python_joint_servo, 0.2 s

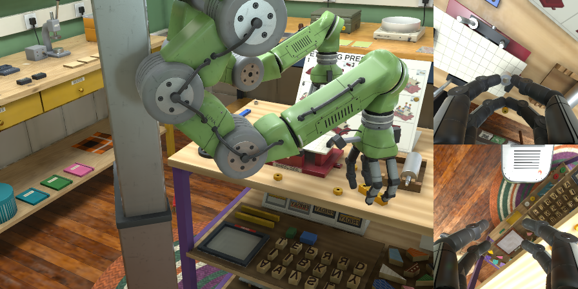R joints -3 -52 81 86 113 156 25, 346 -188 184, 0 0 -100, -3 100 0, 48, tips 18 -32 146, 18 32 147, -18 32 146, -18 -32 147. L joints 18 -17 71 55 126 148 -89, 460 289 163, -2 -11 -99, 97 -23 1, 11, tips 19 13 146, 18 -14 146, -18 -6 143, -18 6 143. Torso joints 819. Base. Camera -131 -965 715, 18 88 -43, 98 -21 -4
right.servo_j([-0.059, -0.912, 1.421, 1.508, 1.973, 2.716, 0.436])
right.gripper.move(0.048)
right.move_thumb(0.018, -0.032, 0.146)
right.move_index(0.018, 0.032, 0.147)
right.move_middle(-0.018, 0.032, 0.146)
right.move_ring(-0.018, -0.032, 0.147)
left.servo_j([0.308, -0.289, 1.247, 0.958, 2.192, 2.591, -1.554])
left.gripper.move(0.011)
left.move_thumb(0.019, 0.013, 0.146)
left.move_index(0.018, -0.014, 0.146)
left.move_middle(-0.018, -0.006, 0.143)
left.move_ring(-0.018, 0.006, 0.143)
torso.move(0.819)
base.move(0.000, 0.000, 0.000)

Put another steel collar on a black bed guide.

right.servo_j([-0.058, -0.913, 1.421, 1.508, 1.973, 2.716, 0.435])
left.servo_j([0.381, -0.242, 1.265, 0.884, 2.175, 2.588, -1.641])
left.gripper.move(0.000)
left.move_thumb(0.019, 0.002, 0.141)
left.move_index(0.018, 0.003, 0.139)
left.move_middle(-0.018, 0.001, 0.139)
left.move_ring(-0.018, -0.002, 0.139)
